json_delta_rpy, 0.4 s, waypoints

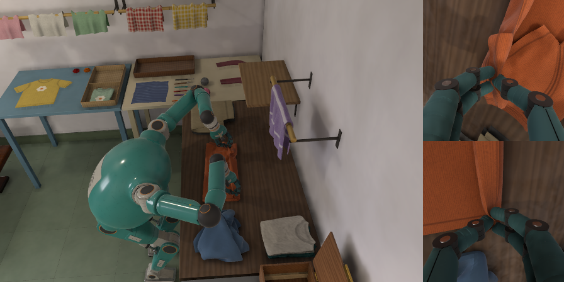R 490 -113 825, 33 0 -94, 94 1 33, 0, tips 0 -9 146, 12 4 147, -12 5 147. L 479 187 866, 43 6 -90, -86 -27 -43, 0, tips 0 7 145, 12 -6 146, -12 -7 147. Base. Camera 397 -1225 2170, 0 74 -67, 100 -4 -5

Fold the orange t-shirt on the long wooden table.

{"right": {"position": {"x": -10.7, "y": 0.4, "z": -7.9}, "rotation": {"roll": 0.3, "pitch": -3.4, "yaw": 0.0}, "thumb": {"thumb_x": 0.0, "thumb_y": 15.9, "thumb_z": -7.7}, "index": {"index_x": 0.0, "index_y": -12.2, "index_z": -6.0}, "middle": {"middle_x": 0.0, "middle_y": -13.1, "middle_z": -6.5}}, "left": {"position": {"x": -20.5, "y": 0.3, "z": -22.3}, "rotation": {"roll": 0.5, "pitch": 1.8, "yaw": 8.9}, "thumb": {"thumb_x": 0.0, "thumb_y": -14.8, "thumb_z": -7.4}, "index": {"index_x": 0.0, "index_y": 11.0, "index_z": -4.8}, "middle": {"middle_x": 0.0, "middle_y": 13.3, "middle_z": -6.1}}}
